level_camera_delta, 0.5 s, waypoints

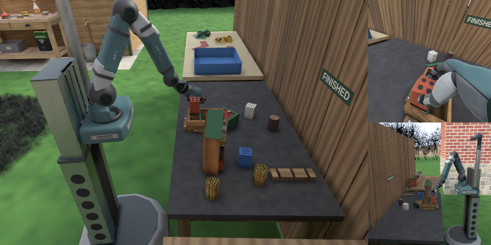R 41 632 1180, 2 88 48, 100 1 -6, 48, tips 16 15 124, 21 77 125, 3 78 125. Base. Camera 1599, -2 55 83, 100 3 0

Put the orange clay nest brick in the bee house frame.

R498542502500500500485t502520497i500488498m500492498 B500500500
